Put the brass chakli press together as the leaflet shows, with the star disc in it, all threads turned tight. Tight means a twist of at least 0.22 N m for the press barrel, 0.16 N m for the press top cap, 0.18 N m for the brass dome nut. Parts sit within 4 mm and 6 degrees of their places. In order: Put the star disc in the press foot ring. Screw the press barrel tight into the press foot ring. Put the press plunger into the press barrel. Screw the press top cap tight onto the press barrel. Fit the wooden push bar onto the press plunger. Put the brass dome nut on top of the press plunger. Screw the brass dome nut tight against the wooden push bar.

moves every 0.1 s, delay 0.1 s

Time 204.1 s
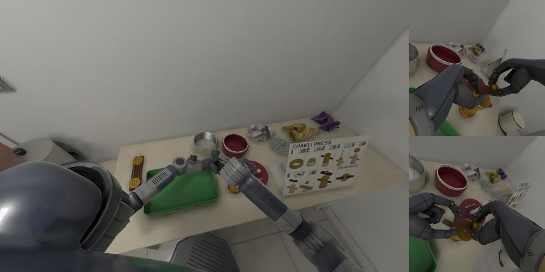C549 R540647320500600500572500569019t514530624i524562624m507566625r490543556l478542550e579623256 L529653327583529453451500413028t515475625i523431626m507431626r490460566l479461560e424628269 E520549

Rt503517495m499488496
hold
Rt503513496i499496499m500491497
Rt501505499i500498500m500496499
R500500499t500499500i500501500m500501500
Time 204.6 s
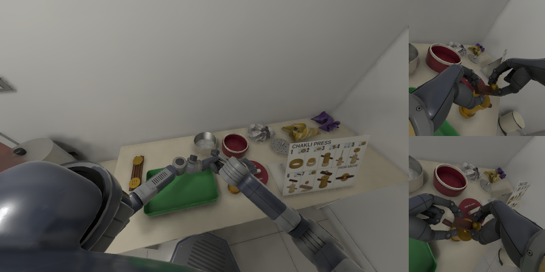C549 R540647321500600500572500569019t514530624i524562625m506566625r490543556l478542550e578623256 L529653327583530453451500413029t515475625i523431626m507431625r490460566l479461560e424628269 E520549

R500496499500498500500t500498500i500502500m500502500
R501491499500494500500t500497500i500503500m500503500
R501492499500478500500t500496500i500504500m500503500
R501497499500459500500t500492500i500508500m500506500r500499502l500499501e530498474 Lm499501500
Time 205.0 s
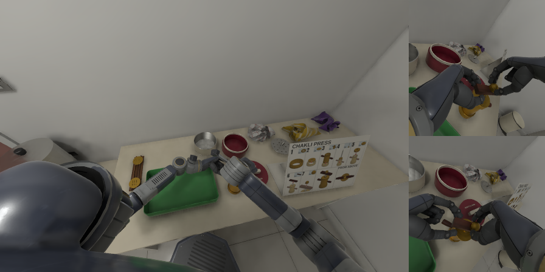C549 R540645321500600500569500572024t514528624i524565625m506569626r490543556l478542550e579622256 L529653327583530453451500413028t515475625i523431626m506431625r490460566l479461560e424628269 E520549

R501499498500451500500t501493500i500508500m500504499r500498506l501498505
R501499498500449501500r500498504l500498504e539488472
R501500499500449501500r500497504l501498506
R501500499501451501500r500498504e538474487
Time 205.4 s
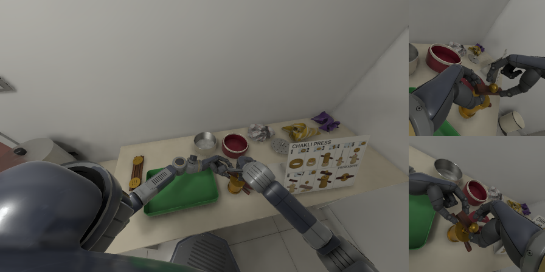C549 R540645321500600499508501600038t515521624i524573625m506574625r490541560l478540554e593620245 L529652327583530453451500413028t515475625i523431626m506431625r490460566l479461560e423628270 E520549

R501500498506468502500l501500504 Lm501502500
R501500497511488504500l500500502
R499499497508498504500r500501502
Lm500501499
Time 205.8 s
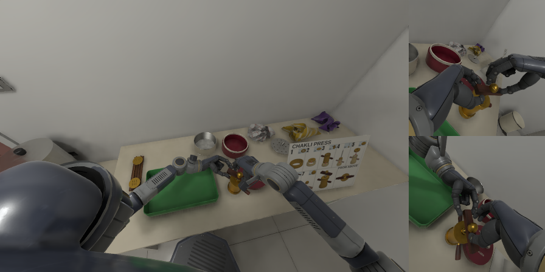C549 R541645320497600508461492592039t515520624i524574625m506574625r490539564l479539559e603615236 L529653327583530453451500413028t515475625i523431626m506432625r490460566l479461560e423628269 E520549

R500500499
Lm500501499
Rt500502500i500497500m500498500
R501504498t500511500i500489500m500489500
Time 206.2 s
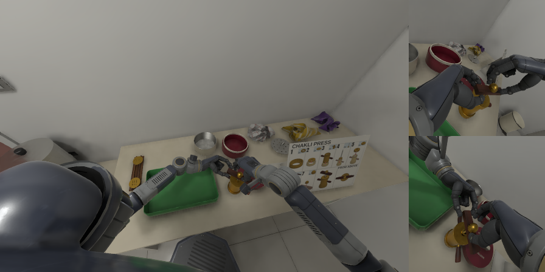C549 R541645321496599510461489592039t515520624i524574625m506574625r490540566l478539559e603615234 L529653327583530453451500413028t515475625i523431626m506432625r490460566l479461560e424628270 E520549

R501508497i500489500
Rt500509500i500495500m500490500
R500502499t500498500m500501500 Lm499500500
R500502499t502512497i499494498m500494497r500500499l501500499
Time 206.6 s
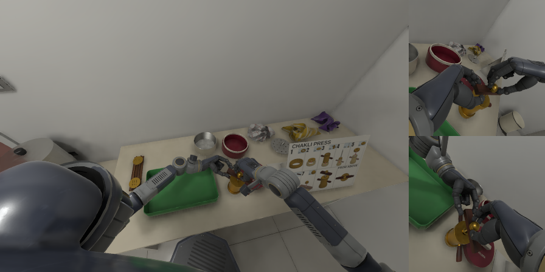C549 R541647320496599510462489592022t514528624i524565626m506566625r490540566l478539559e603616233 L529652327583530453451500413028t515475625i523431626m506432625r490460566l479461560e424628270 E520549

Rt503527490i498486495m500487494r500500497l501500497
Rt505538482i497480492m499481491
Rt505536483m499481491r500500497l501500497 Lm501500501
Rt504536483i496481493m499479491r500500497l501500498
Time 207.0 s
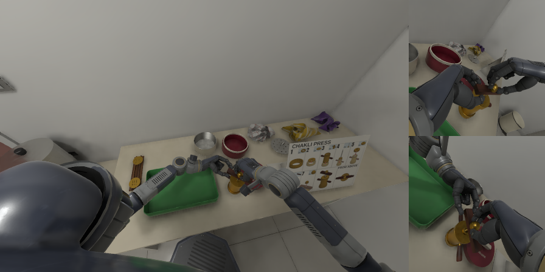C549 R541647320496599510462489592017t515531623i525562624m505566625r490540563l479539557e603616233 L529653327583530453451500413028t515475625i523431626m506432625r490460566l479461560e424628270 E520549

Rm500478490l500500498 Lm501500500
R500503499t504534484m501479490r500500497l500500498
R501505499500501500500t504533485i497483494m501480491l500500498
R501505499500507500500t503531486i498485494m500481491r500501497l500501498
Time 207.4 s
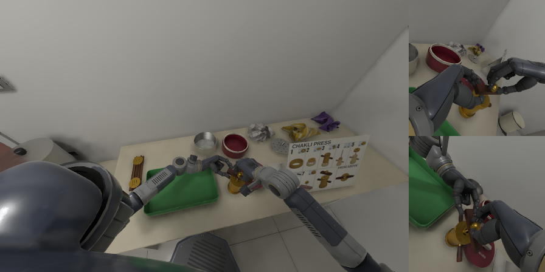C549 R541647320496599510462489592017t516531623i524562625m506566625r490540560l479539554e603616232 L529653327583530453451500413028t515475625i523431626m507431625r490460566l479461560e424628270 E520549

R500505499500513500500t502529487m499482492
R500505499500516500500t503527489i497486495l500501499 Li500501499
R501505500500517499500i497488495r499501499l500501499 Lm499501500
R501505500499517499500t505526490i497488496
